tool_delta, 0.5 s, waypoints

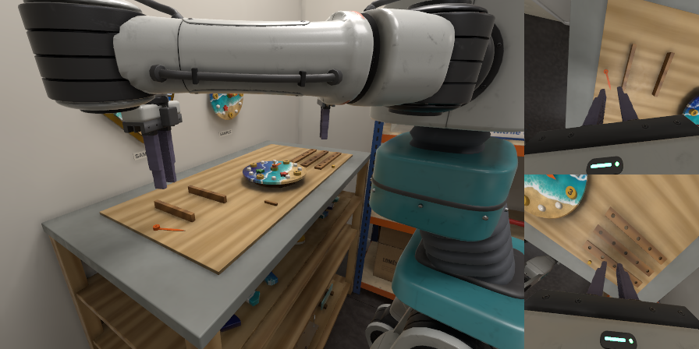R 244 212 1017, 0 100 0, 5 0 100, 24. L -221 202 527, 0 100 0, 24 -1 97, 28. Base. Camera 334, -1 35 94, 100 2 0

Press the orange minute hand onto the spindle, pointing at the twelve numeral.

R500500500500500500500 L529441522501500483500 B500500500
